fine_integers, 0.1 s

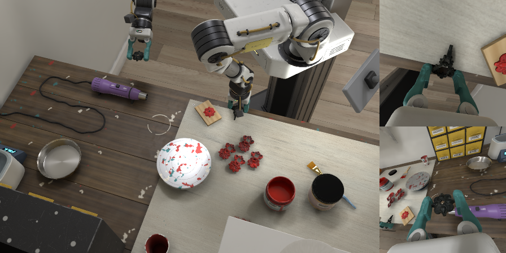R 460 -141 200, 53 76 -37, 82 -57 0, 40. L 200 94 10, 0 0 -100, 70 -71 0, 41. Camera 635 724 1256, -17 -45 -88, -89 45 -6
45963,-14088,20019,-19899,-10345,-13511,3993,19960,9417,952,-29059,-11897,2,4145

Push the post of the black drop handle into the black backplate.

45959,-14090,20024,-19904,-10353,-13509,3025,20308,9682,2122,-29058,-11900,-3,3389
